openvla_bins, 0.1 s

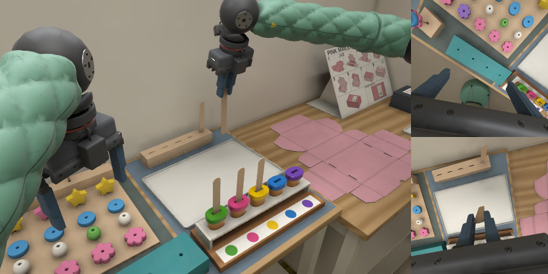R 51 -124 814, -12 73 67, 80 -33 50, 18. L -178 91 471, 1 85 53, 53 -46 71, 110. Camera 601, -1 -84 -54

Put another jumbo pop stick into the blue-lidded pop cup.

140 134 115 128 128 128 23 128 128 128 128 128 128 255
